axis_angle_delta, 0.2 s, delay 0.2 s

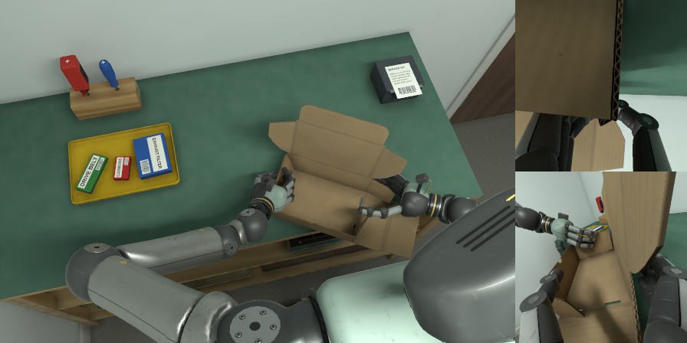R 413 -137 903, 50 86 -13, 82 -51 -26, 115, tips 0 -67 145, 23 66 147, 0 66 147, -23 66 147. L 507 80 891, 67 -47 -57, 56 83 -3, 10, tips 0 16 145, 23 -19 146, 0 -12 147, -23 -6 146. Base. Camera 48 245 2004, 40 -9 -91, -22 -98 0

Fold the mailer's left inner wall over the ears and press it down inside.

right position: -1.3 -1.1 -0.3; rotation: -1.00 -0.03 0.02 1.5; gripper: 12.6; thumb: 0.0 -1.5 -0.4; index: 0.0 1.5 -0.4; middle: 0.0 1.5 -0.4; ring: 0.0 1.5 -0.4
left position: 0.0 0.0 -0.1; rotation: 0.92 0.18 0.34 0.1; gripper: 0.0; thumb: 0.0 -0.4 -0.1; index: 0.0 0.1 0.0; middle: 0.0 0.4 -0.1; ring: 0.0 0.0 0.0
base: 0.0 0.0 0.0
